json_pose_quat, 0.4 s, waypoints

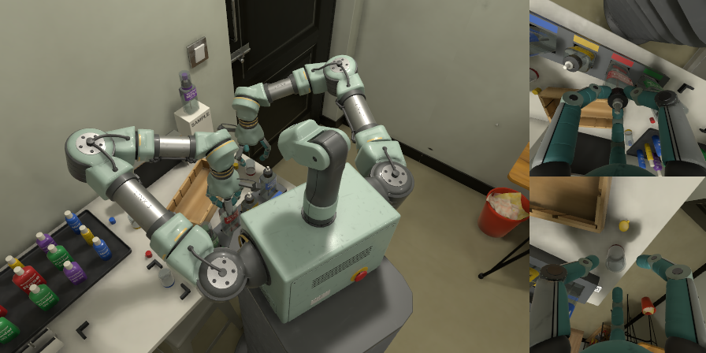R 512 -101 981, 0 0 -100, 37 -93 0, 62, tips 0 -39 147, 34 19 147, -34 19 146. L 318 79 1051, 0 0 -100, -96 29 0, 21, tips 0 18 145, 15 -10 145, -17 -9 145. Base. Camera -306 306 1958, 56 -31 -77, -51 -86 -2
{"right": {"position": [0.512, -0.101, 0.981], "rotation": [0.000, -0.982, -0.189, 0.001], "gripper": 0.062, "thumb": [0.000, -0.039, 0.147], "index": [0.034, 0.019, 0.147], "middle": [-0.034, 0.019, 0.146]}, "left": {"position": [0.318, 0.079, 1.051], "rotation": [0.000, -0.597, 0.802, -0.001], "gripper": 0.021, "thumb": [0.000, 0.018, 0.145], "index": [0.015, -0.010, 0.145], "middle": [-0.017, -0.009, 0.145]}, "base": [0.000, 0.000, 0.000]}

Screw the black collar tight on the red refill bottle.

{"left": {"position": [0.318, 0.080, 1.053], "rotation": [-0.001, -0.361, 0.933, -0.001], "gripper": 0.006, "thumb": [0.000, -0.002, 0.134], "index": [-0.009, 0.006, 0.128], "middle": [0.009, 0.005, 0.128]}}
